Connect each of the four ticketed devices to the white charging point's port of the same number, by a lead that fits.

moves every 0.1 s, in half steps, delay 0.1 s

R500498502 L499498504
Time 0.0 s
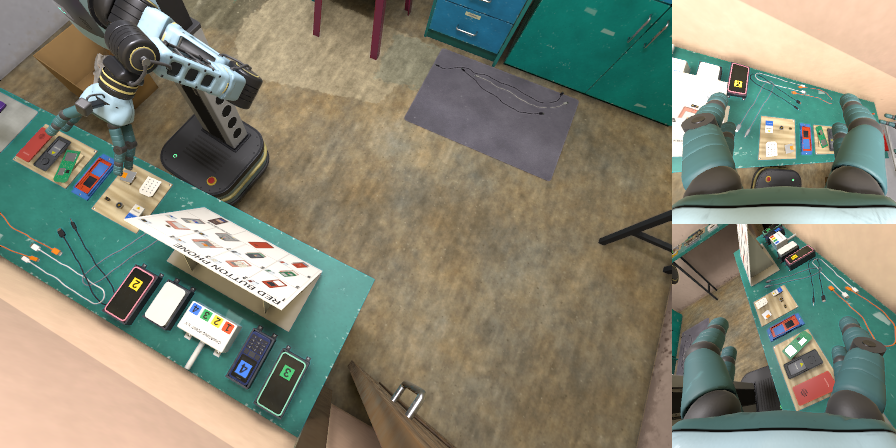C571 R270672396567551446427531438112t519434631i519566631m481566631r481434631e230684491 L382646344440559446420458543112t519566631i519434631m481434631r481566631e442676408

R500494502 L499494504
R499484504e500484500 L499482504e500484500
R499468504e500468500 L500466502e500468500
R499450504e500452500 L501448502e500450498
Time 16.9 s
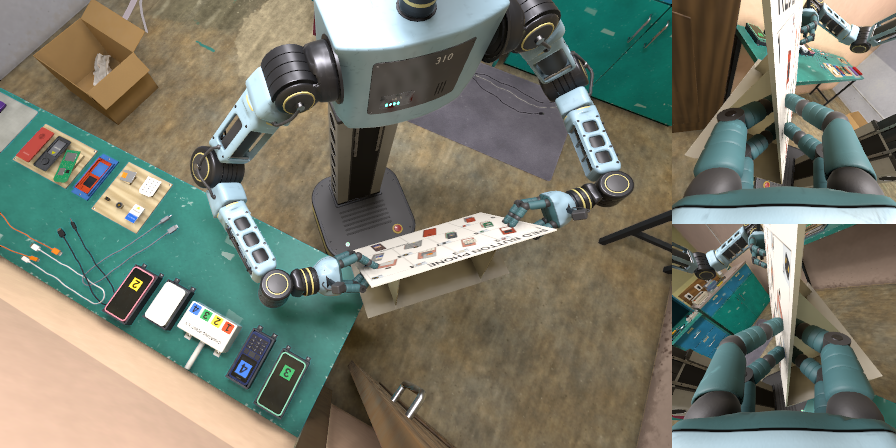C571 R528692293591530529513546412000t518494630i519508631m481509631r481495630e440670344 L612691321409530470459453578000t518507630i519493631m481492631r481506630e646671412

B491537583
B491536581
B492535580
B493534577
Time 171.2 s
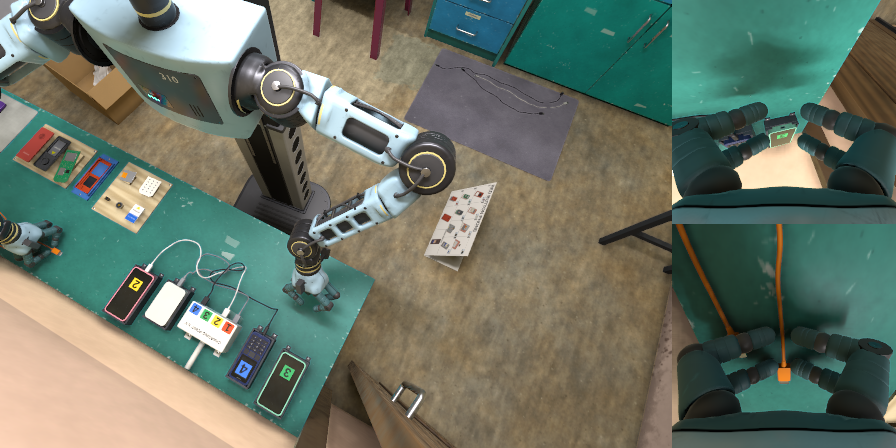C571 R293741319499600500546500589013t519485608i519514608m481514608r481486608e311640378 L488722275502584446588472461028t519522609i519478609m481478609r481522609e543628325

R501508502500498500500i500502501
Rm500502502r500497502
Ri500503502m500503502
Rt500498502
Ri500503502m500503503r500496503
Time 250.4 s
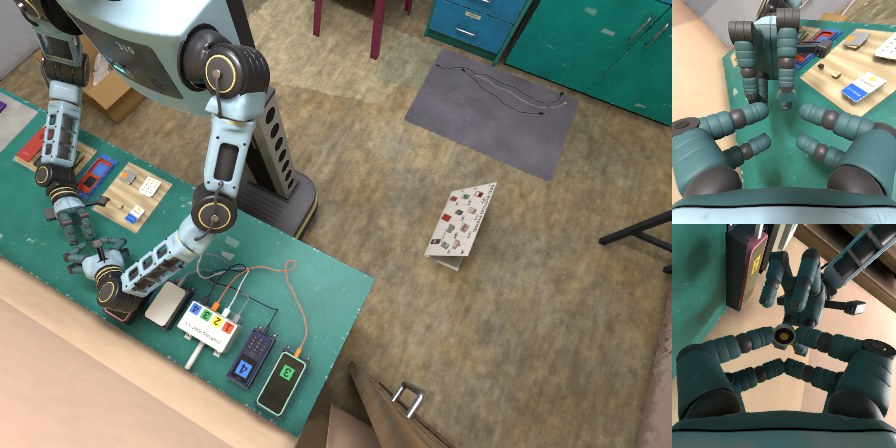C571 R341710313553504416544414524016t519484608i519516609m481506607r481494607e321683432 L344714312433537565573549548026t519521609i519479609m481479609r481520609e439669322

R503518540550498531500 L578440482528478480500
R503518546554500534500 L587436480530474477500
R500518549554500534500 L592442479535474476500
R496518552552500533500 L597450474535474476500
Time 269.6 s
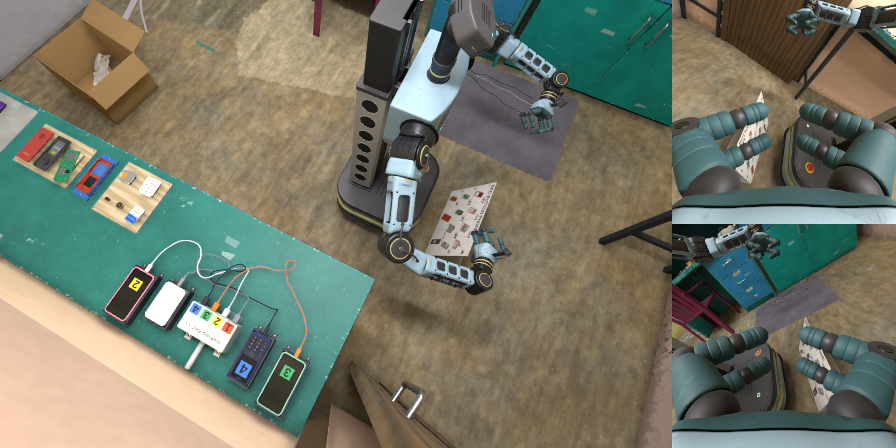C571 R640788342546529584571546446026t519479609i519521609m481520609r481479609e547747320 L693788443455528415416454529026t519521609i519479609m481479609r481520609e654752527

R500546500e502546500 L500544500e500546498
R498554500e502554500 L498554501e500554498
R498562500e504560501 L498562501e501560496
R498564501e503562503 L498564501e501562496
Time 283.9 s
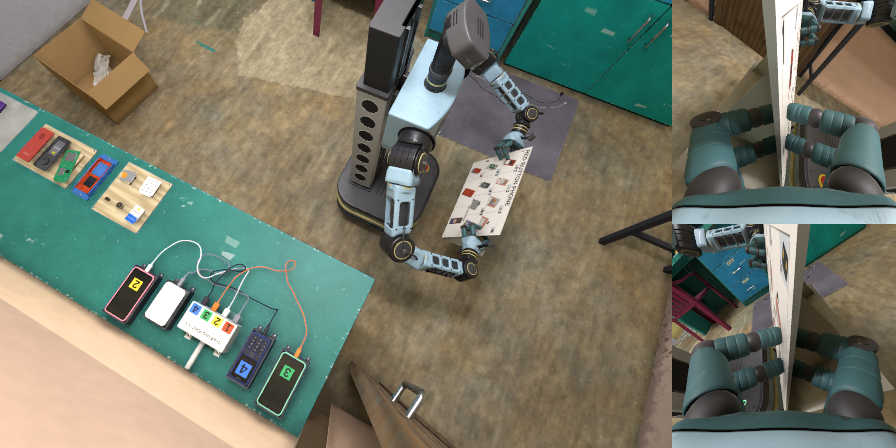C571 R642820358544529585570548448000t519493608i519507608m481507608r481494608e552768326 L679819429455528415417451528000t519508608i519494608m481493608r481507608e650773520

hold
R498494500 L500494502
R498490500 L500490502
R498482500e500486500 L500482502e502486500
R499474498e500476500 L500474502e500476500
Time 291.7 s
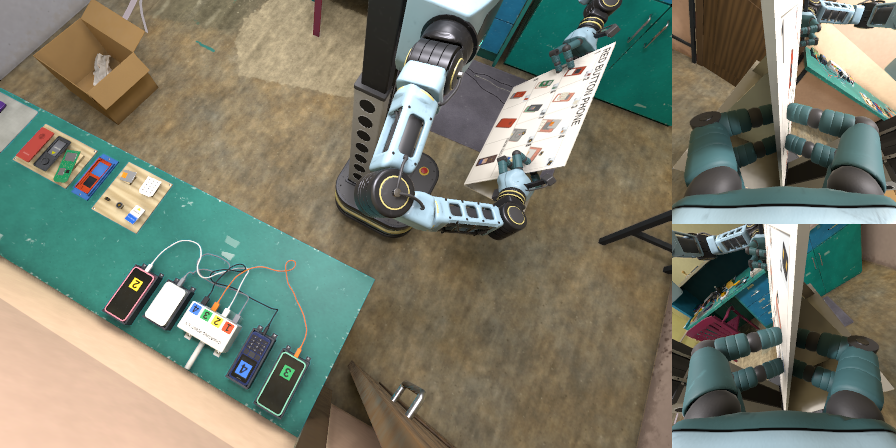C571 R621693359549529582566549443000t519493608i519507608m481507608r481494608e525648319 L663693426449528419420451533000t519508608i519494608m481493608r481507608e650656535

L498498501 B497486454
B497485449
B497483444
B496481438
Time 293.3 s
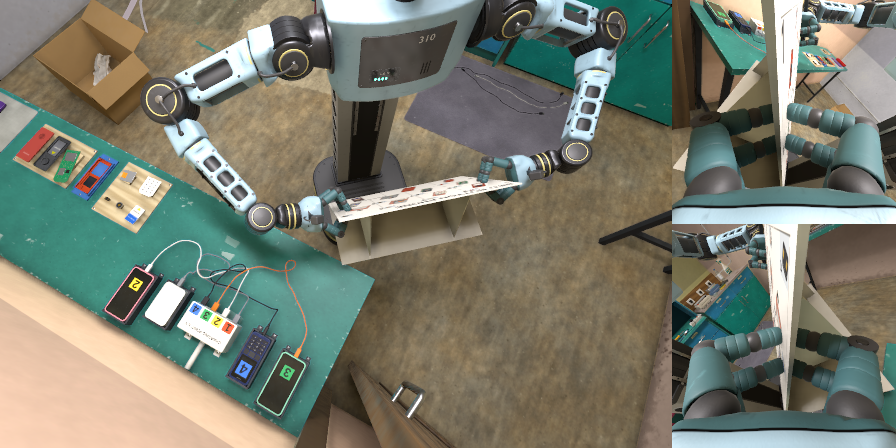C571 R508693328594529517501549413000t519493608i519507608m481507608r481494608e417648372 L586693342405528484472451582000t519508608i519494608m481493608r481507608e660656426

B494476418
B494476420
B494477424
B495478427
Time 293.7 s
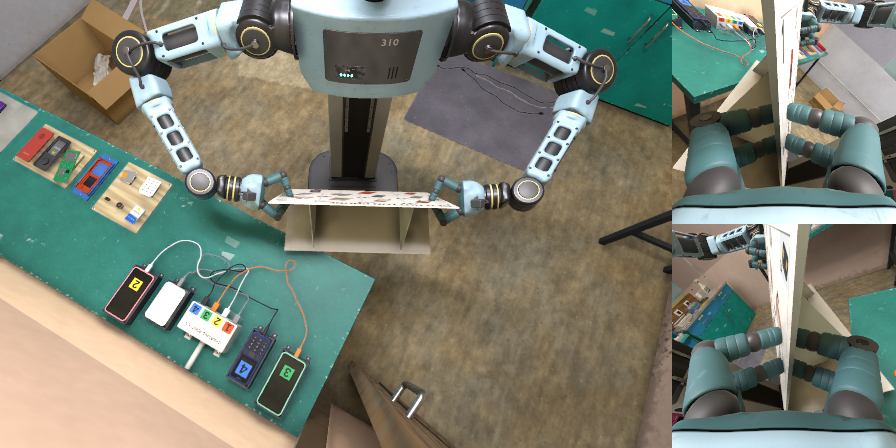C571 R475693338596529494480549415000t519493608i519507608m481507608r481494608e396648403 L554693332404528508493451587000t519508608i519494608m481493608r481507608e646656396

B495480431
B495481435
B496482440
B497483445
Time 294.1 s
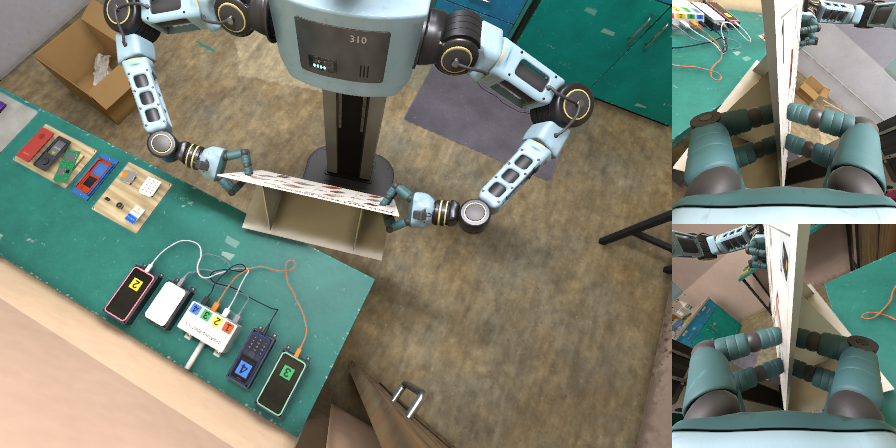C571 R449693353592528475463549421000t519493608i519507608m481507608r481494608e386648433 L526693331408528527510451586000t519508608i519494608m481493608r481507608e628656373

B497485450
B497487456
B497489462
B498490469
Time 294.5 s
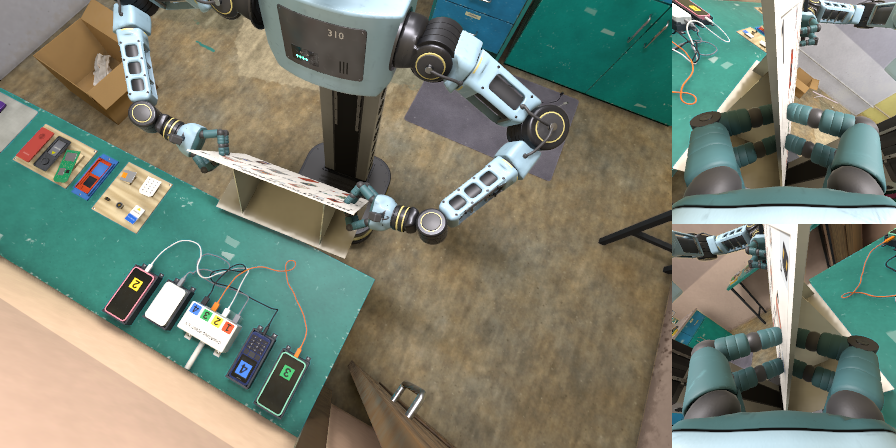C571 R433693366588528461452549427000t519493608i519507608m481507608r481494608e382648456 L506693333413528540523451584000t519508608i519494608m481493608r481507608e612656360

B499492475
B499495482
B499497489
hold
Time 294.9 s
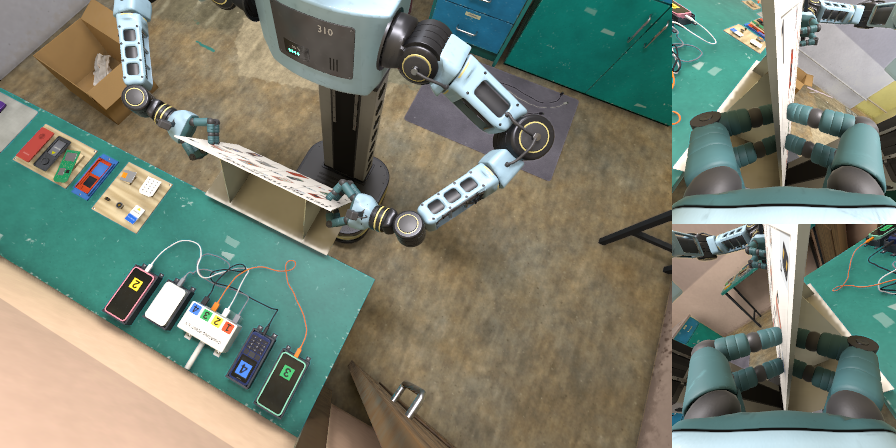C571 R426693373585528455447549430000t519493608i519507608m481507608r481494608e381648468 L496693335416528546528451582000t519508608i519494608m481493608r481507608e603657354

hold
hold
hold
hold
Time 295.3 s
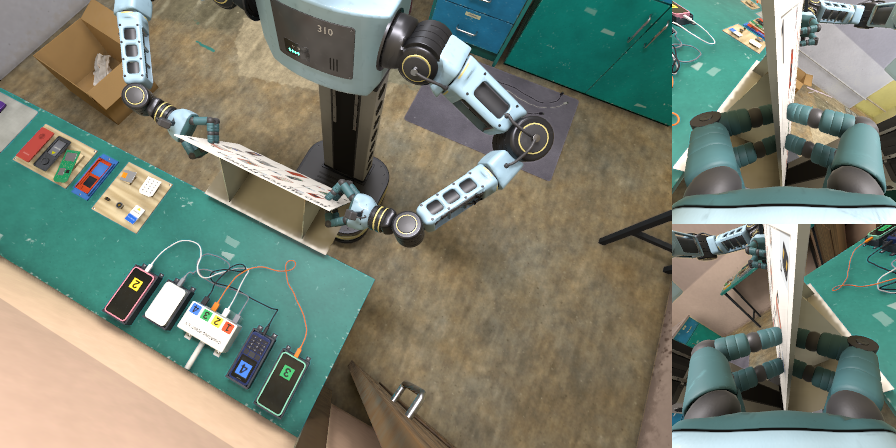C571 R427693373585529455447549431000t519493608i519507608m481507608r481494608e381648469 L497693335416528546529451582000t519508608i519494608m481493608r481507608e603656353

R500502500 L500502500t500496497r500491494
R501506496 L501506496
R499516487 L499516487
R499524479 L497524479
R496530474 L496530474
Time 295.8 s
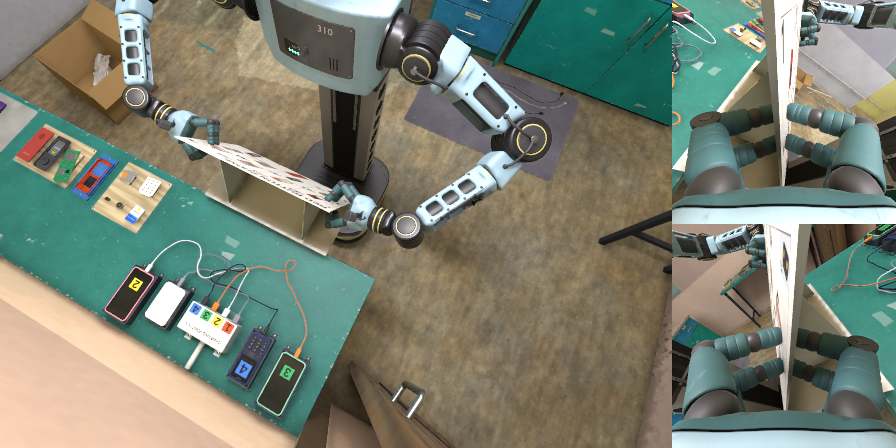C571 R426694372585528455447549431000t519493608i519507608m481507608r481494608e382650468 L496694335416528546529451582000t519508608i519494608m481493608r481507608e602658353

R494530472 L494530472
R492524467 L491524469
R488516464 L486516466
R483508461 L483508461
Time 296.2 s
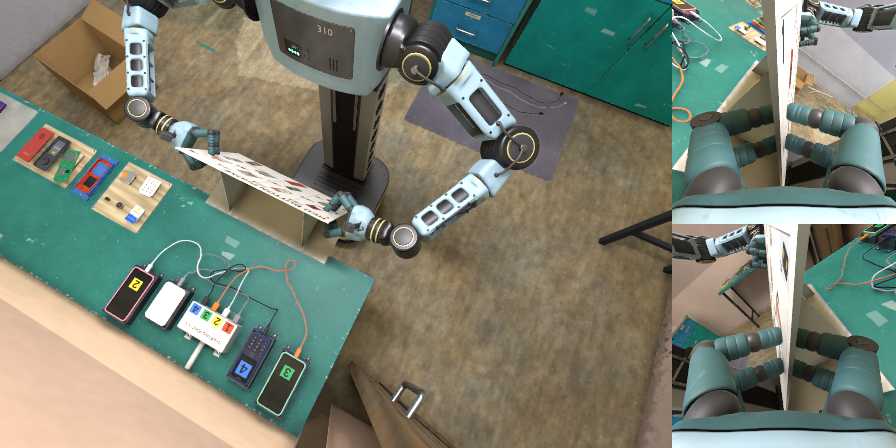C571 R425699367585528455447549430000t519493608i519507608m481507608r481494608e383658464 L495699330416528546529451582000t519508608i519494608m481493608r481507608e598664352

R479502460 L479502460
R479498460 L479500460
R477498457 L477498459
R477498457 L477498457
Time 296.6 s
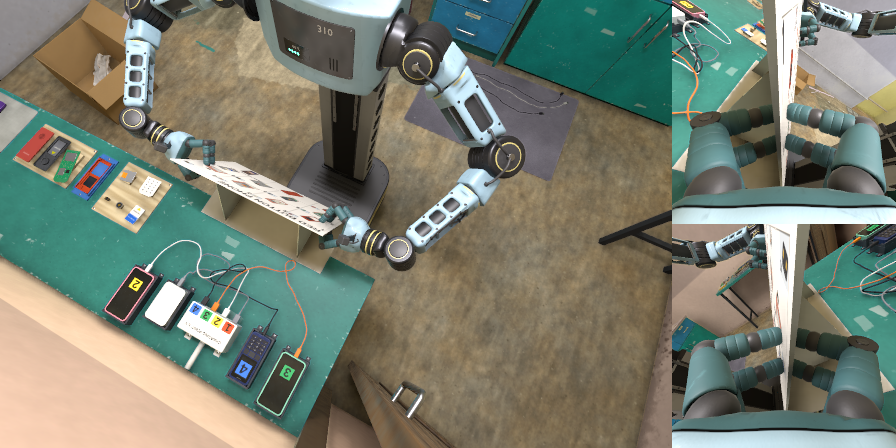C571 R422700361585528456447549430000t519493608i519507608m481507608r481494608e383663458 L492700323416528547529451582000t519508607i519494608m481493608r481507608e592669349

R477498457 L477498457
R477498457 L477498457
R479498460 L479498460
R479498460 L479498460
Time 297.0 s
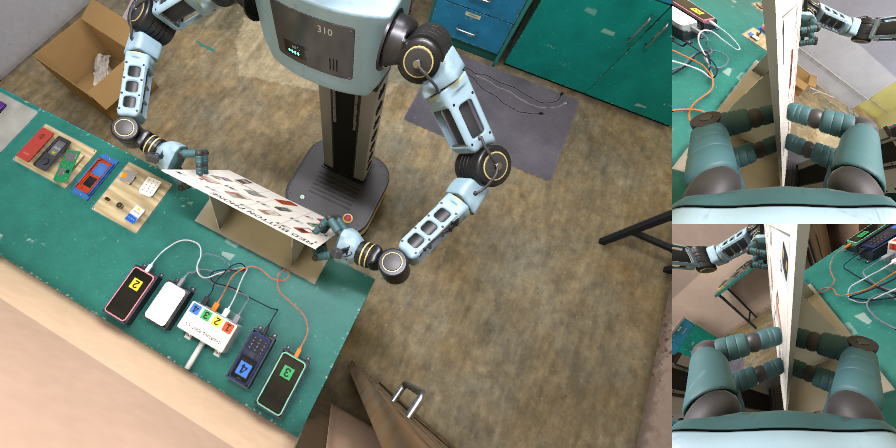C571 R418700353585528456447549430000t519493608i519507608m481507608r481494608e384667452 L488700316416528547529451582000t519508607i519494608m481493608r481507608e586672346

R480498462 L480498462
R485498470 L485496470
R489498479 L491496479
L494498490
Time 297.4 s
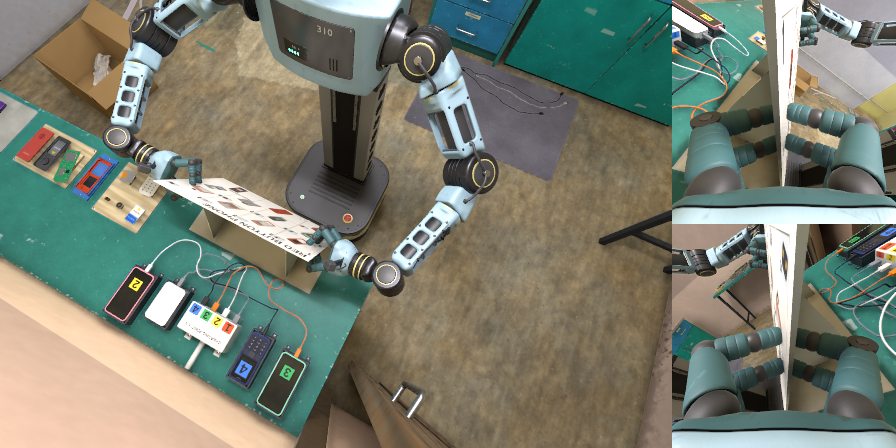C571 R415700347585528456447549430000t519493608i519507608m481507608r481494608e385669445 L485700309416528547529451582000t519508607i519494608m481493608r481507608e579673342

L499498498
hold
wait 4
L503498505
hold
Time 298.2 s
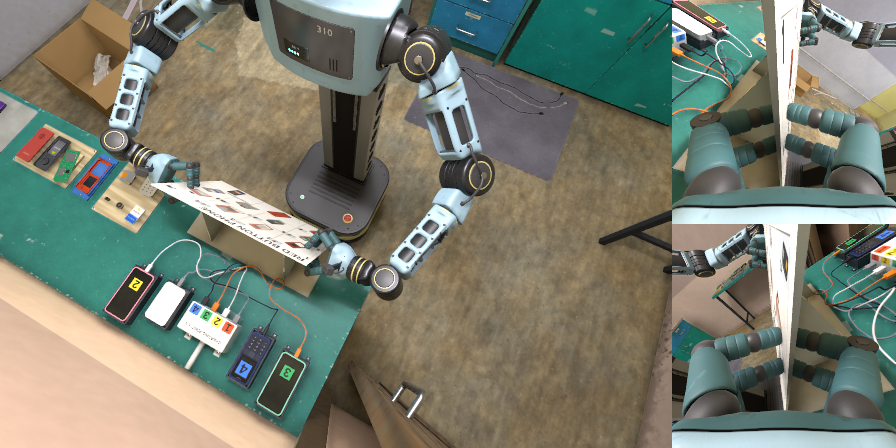C571 R414700345585529455447549431000t519493608i519507608m481507608r481494608e386670443 L484700307416528546529451582000t519508607i519494608m481493608r481507608e578673342

Rt500506495m500490491r500506497
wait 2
R500500500 L500500502
R499502498 L500502500
R496502491 L497504495
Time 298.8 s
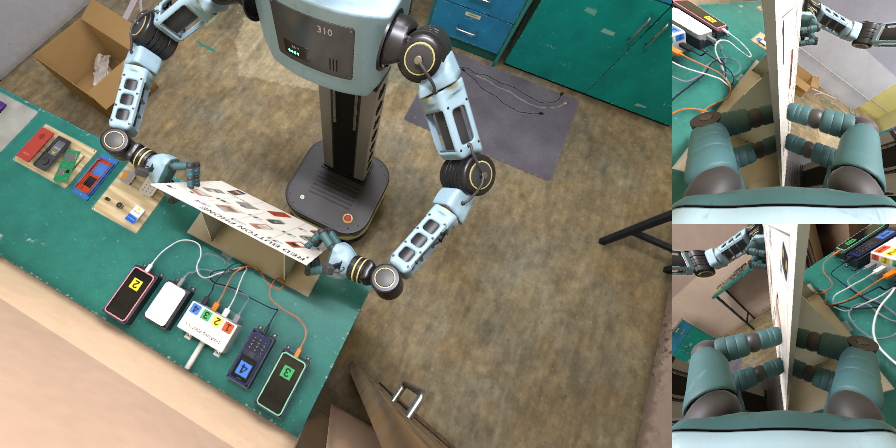C571 R414700345585529455447549431000t519493608i519507608m481507608r481494608e386670443 L484700308416528546529451582000t519508607i519494608m481493608r481507608e578673342

R491502486 L496504491
R489502479 L492504484
R486502474 L489504479
R486502472 L487504476
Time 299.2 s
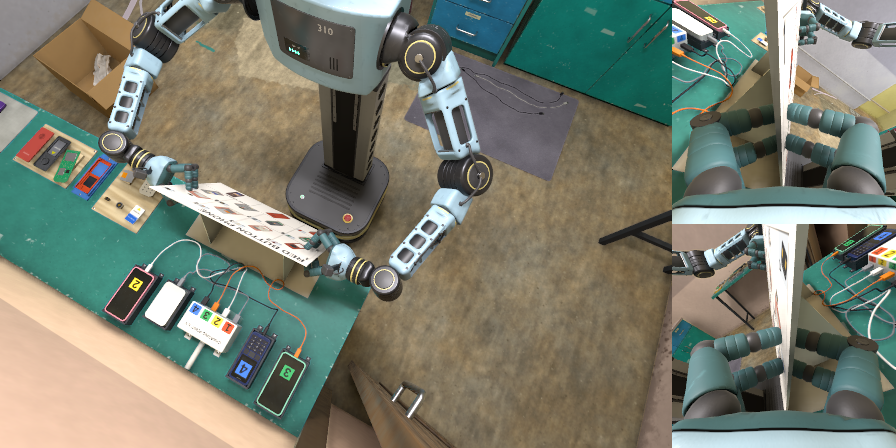C571 R413700343585529455447548430000t519493608i519506608m481507608r481494608e386670440 L484700307416528546529451582000t519508607i519494607m481493608r481507608e576674341

R486502472 L489504477
R487502476 L489504477
R490502481 L489504477
L491504479
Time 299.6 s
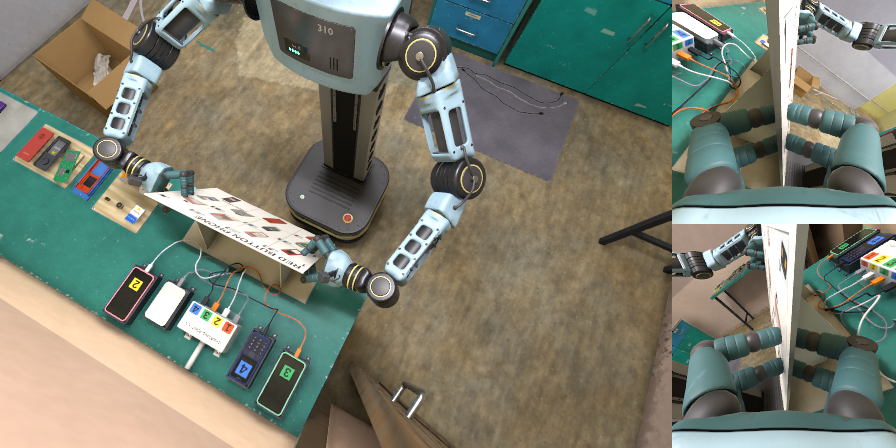C571 R411701339585529456447549430000t519493608i519506608m481507608r481494608e387671435 L482700303416528546529451582000t519508607i519494607m481493608r481507608e572674339

L492504484
hold
hold
hold
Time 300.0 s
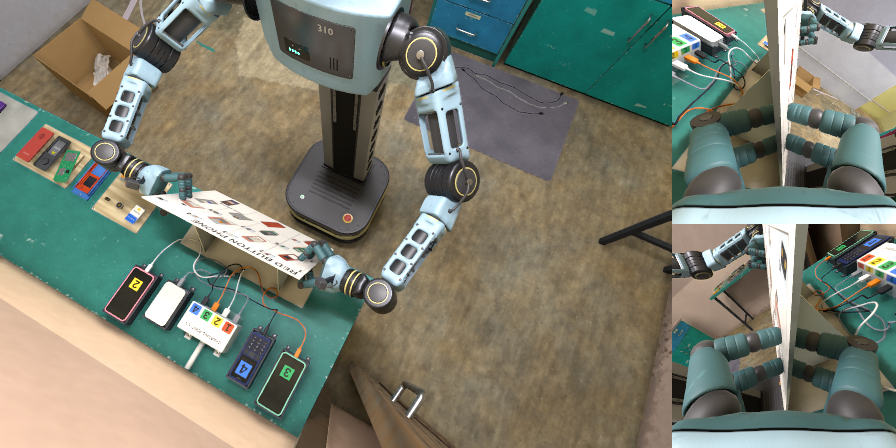C571 R410701337585529455447549430000t519493608i519506608m481507608r481494608e388671433 L480700300416528546529451582000t519508607i519494607m481493608r481507608e569673338

Lt500496498i500507495r500491493
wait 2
R499502498 L499502496
R495500495 L496500493
R493500488 L491500486
R490500483 L488500481
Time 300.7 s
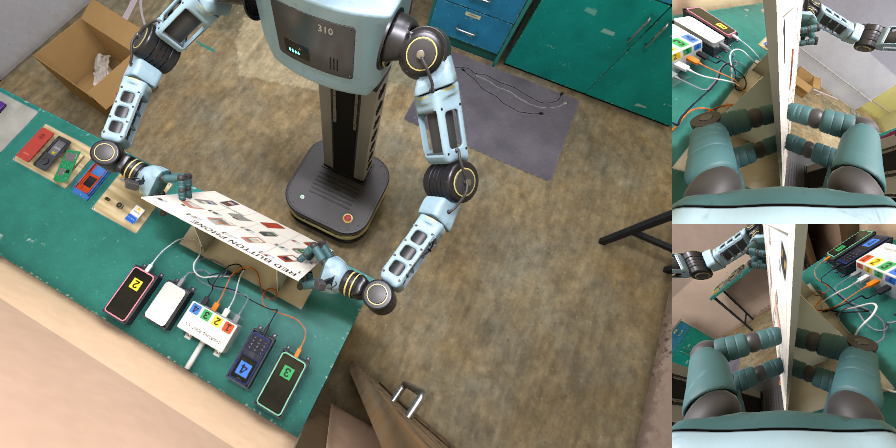C571 R410701337585529455447549431000t519493608i519506608m481507608r481494608e388671433 L480700299416528546529451582000t519508608i519494608m481493608r481507608e568673337

R490500481 L487500476
R488500481 L488500474
R489500479 L488500474
R489500479 L488500474
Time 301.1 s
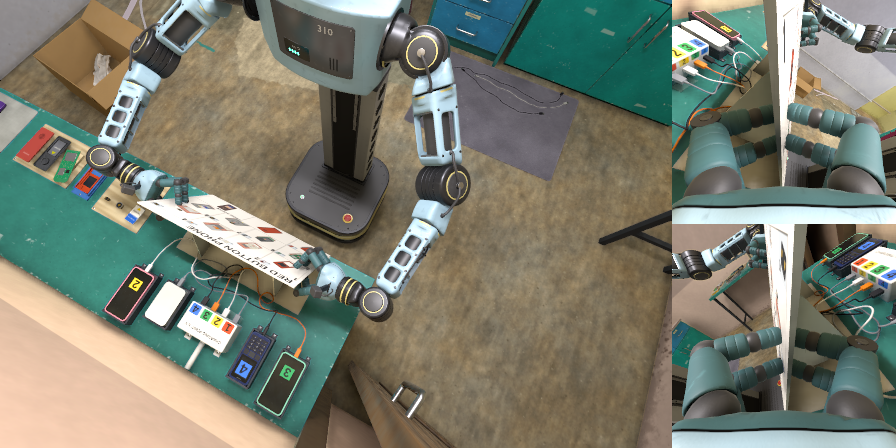C571 R408700333585529455447549431000t519493608i519506608m481507608r481494608e388671429 L478700295416528546529451582000t519508608i519494608m481493608r481507608e563673335

R490500481 L489500479
R491500486 L492500484
hold
hold
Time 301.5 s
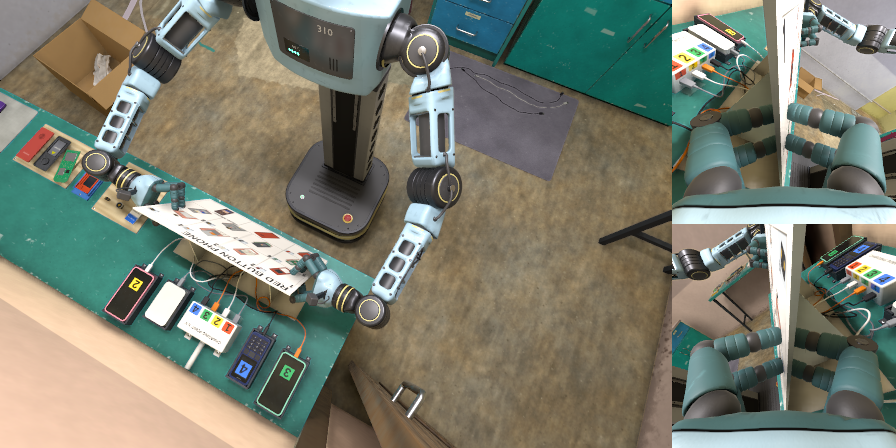C571 R406700330585529455447549431000t519493608i519506608m481507608r481494608e390670424 L476700292416528546529451582000t519508608i519494608m481493608r481507608e558671333

hold
L500498500
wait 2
Rt500504498i500496497m500495496r500503498 L500500500t500498498i500504497m500505496r500495496
Rt500500501i500501500m500501500r500501500 Lt500500499i500500499m500501500r500501500
Rt500498500i500502500m500502500r500498500 L501500502t500502500i500498500m500498500r500502500
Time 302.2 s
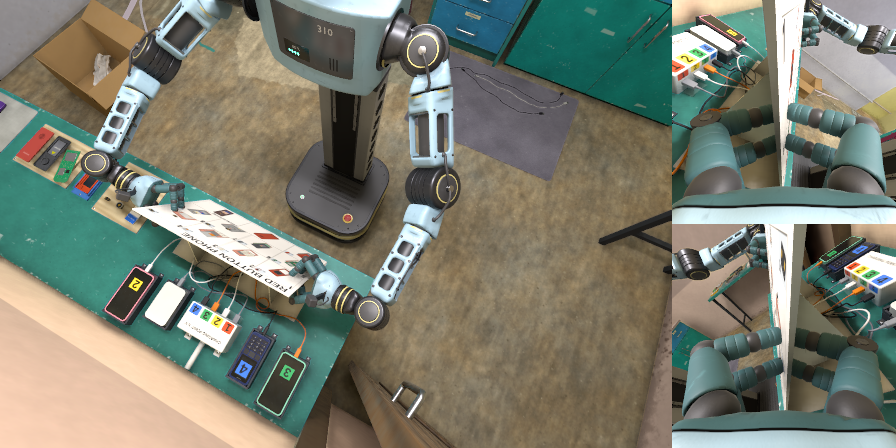C571 R406700330585529455447549431000t519492608i519507608m481508609r481493609e390670424 L476700291416528546529451582000t519509608i519494608m481493608r481508608e557671333

Rt500496500i500504500m500504500r500496500 Lt500504500i500496500m500496500r500504500
Rt500489500i500511500m500510500r500488500 Lt500511501i500488500m500488500r500511500
Rt500482503i500520502m500519502r500477502 Lt500519504i500479503m500479503r500522503
Rt500483503i500517503m500516503r500481503 Lt500515503i500482503m500483503r500517503
Rt500490502r500489502 Li500489503
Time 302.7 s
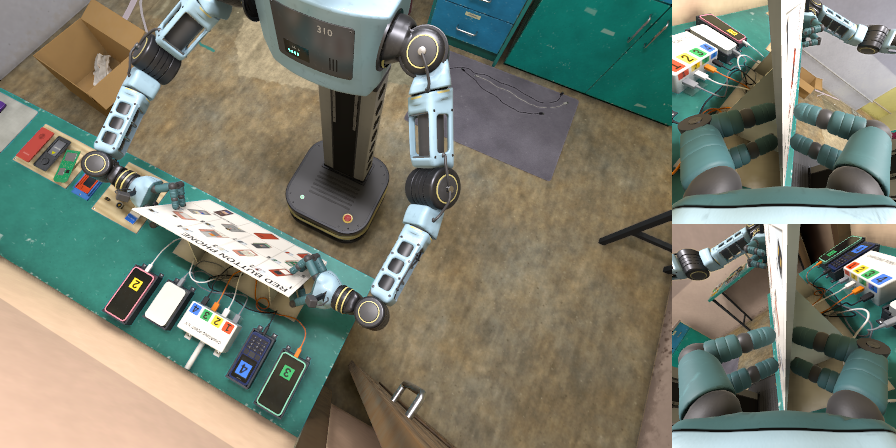C571 R406701330585529455447549431018t519482609i519516609m481517609r481483609e390670424 L476701291416528546529451582019t519519609i519484609m481483609r481517609e557671333

Rt500497501 Lt500502501m500496501r500503501
hold
R499498504 L504498501
R494498507 L509498498
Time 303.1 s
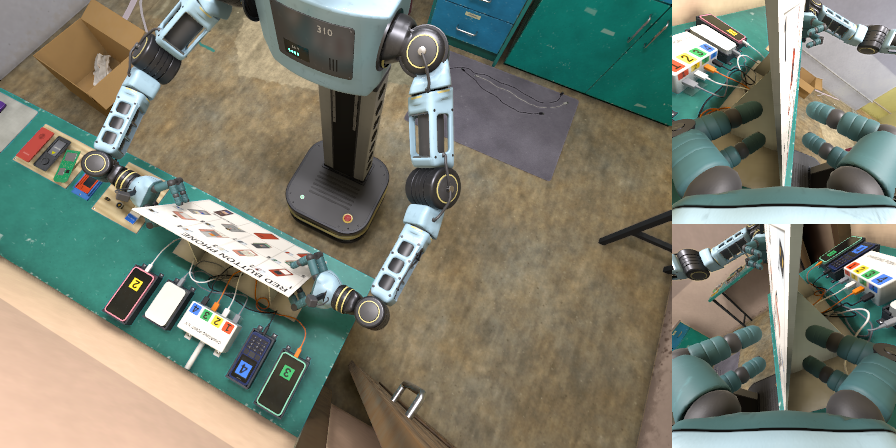C571 R406701330585529455447549431038t519473611i519527611m481527612r481473611e390670424 L476700291416528546529451582038t519527612i519473612m481473611r481527612e557671333

R485498513 L518498494
R475498519 L531498491
R465496524e491486502 L540496487
R462496530 L547496485
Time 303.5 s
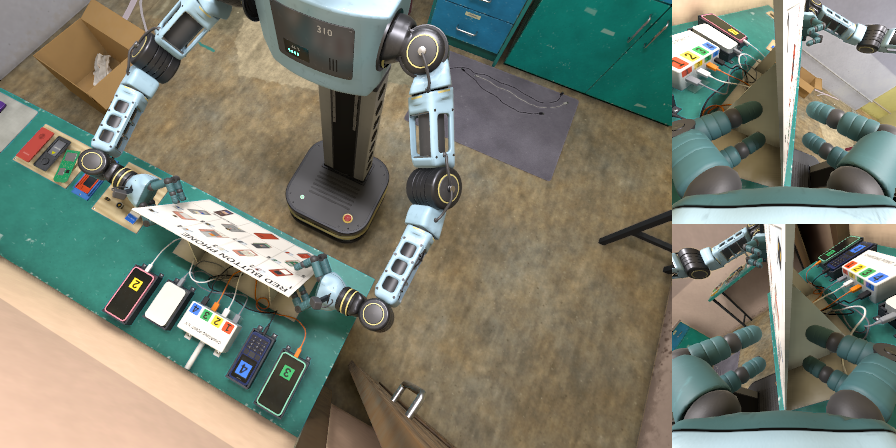C571 R403701332585529455447549431038t519473612i519527611m481527612r481473611e389670424 L479700290416528546529451582038t519527612i519473612m481473611r481527612e558670333

R465494535 L550494489
R471492544 L551490500
R487486554 L553486519e557498512
R504480569 L554480542e581500524
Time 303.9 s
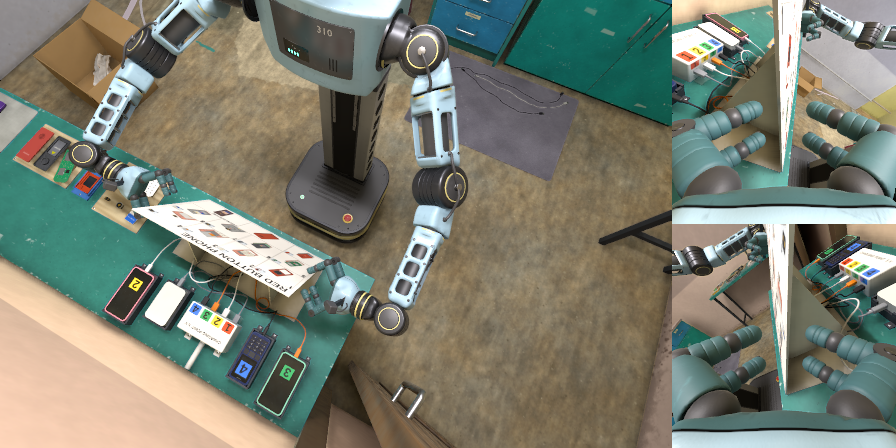C571 R397700337585529455447549431038t519473612i519527611m481527612r481473611e387668427 L486699288416528546529451582038t519527612i519473612m481473611r481527612e561669333

R523476582 L556476565e600500537
R539472592 L555474585e610496547
R549472596 L553472595e612486554
R554472600 L552472601e608472555
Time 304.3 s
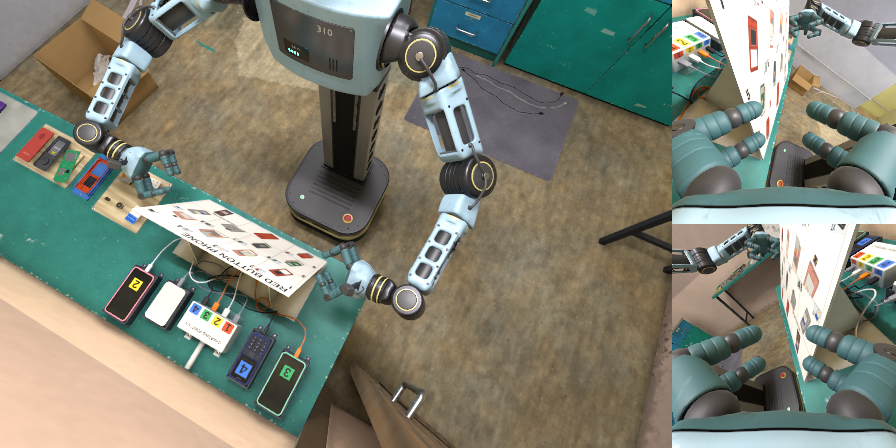C571 R401696350584529455446548431038t519473612i519527611m481527612r481473611e384666442 L495696298416529545528451583038t519527612i519473612m481473611r481527612e577669338

R551474588 L543474593
R541480568 L533480574
R528486544 L521486548
hold
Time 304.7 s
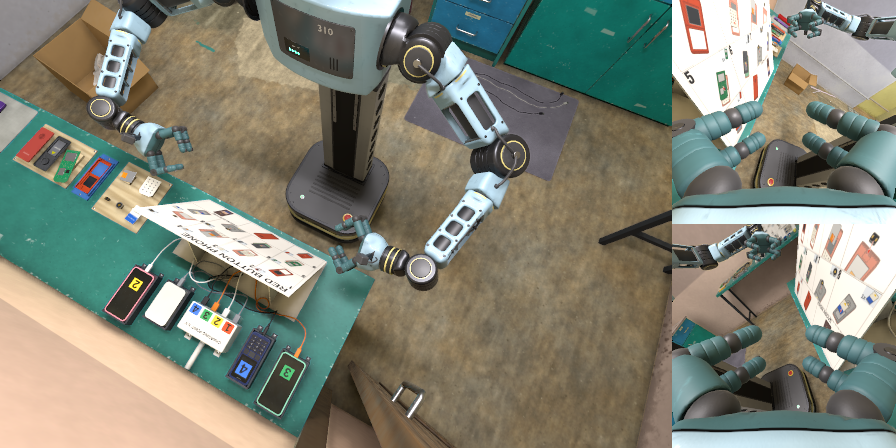C571 R408692363584529455446549431038t519473612i519527611m481527612r481473611e382658459 L502692312416529545528451583038t519527612i519473612m481473611r481527612e593664347

R506498510
hold
hold
hold
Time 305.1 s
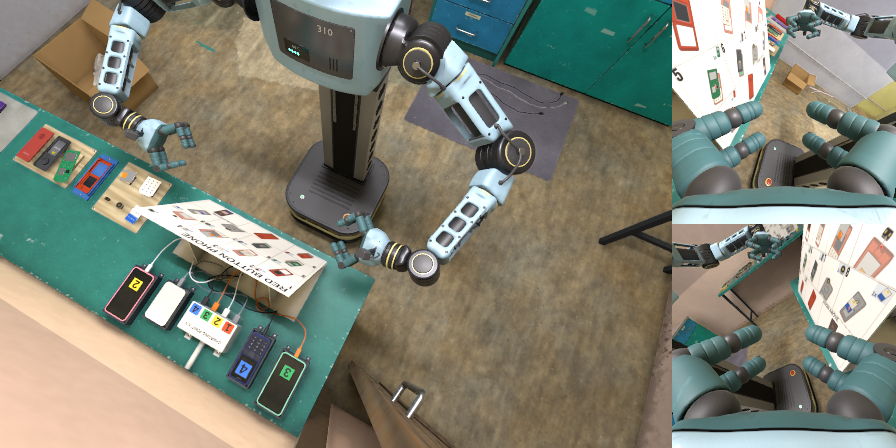C571 R409692365585529455447549431038t519473612i519527611m481527612r481473611e381656461 L503692313416528546529451582038t519527612i519473612m481473611r481527612e595662348

hold
R501498502
R501498504
hold
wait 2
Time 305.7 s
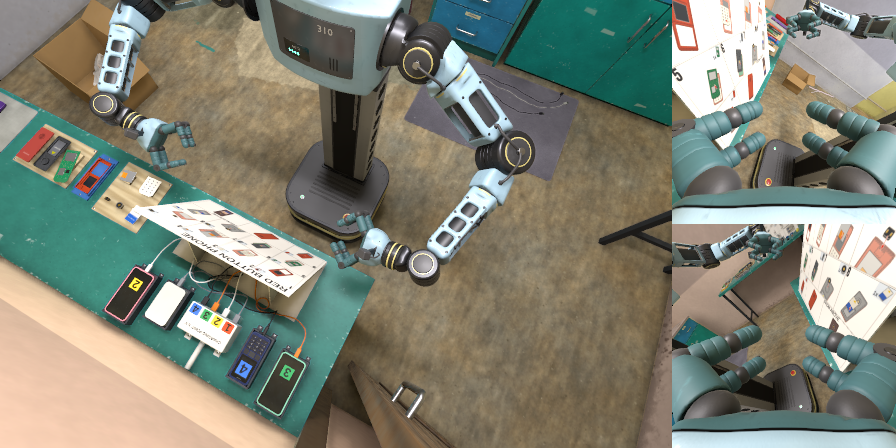C571 R409692365585529455447549431038t519473612i519527611m481527612r481473611e381656462 L503692314416528546529451582038t519527612i519473612m481473611r481527612e595663348

hold
hold
hold
hold
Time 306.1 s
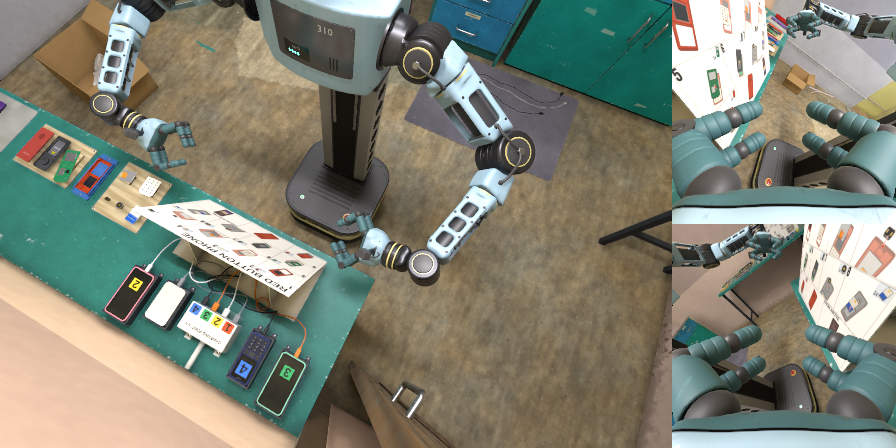C571 R409692365585529455447549431038t519473612i519527611m481527612r481473611e381656462 L503692314416528546529451582038t519527612i519473612m481473611r481527612e595663348

hold
hold
hold
hold
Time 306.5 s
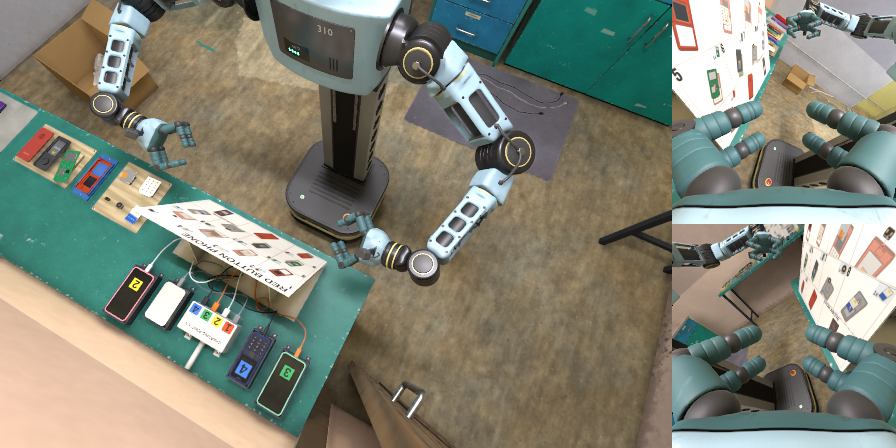C571 R409692365585529455447549431038t519473612i519527611m481527612r481473611e381656462 L503692314416528546529451582038t519527612i519473612m481473611r481527612e595663348

done
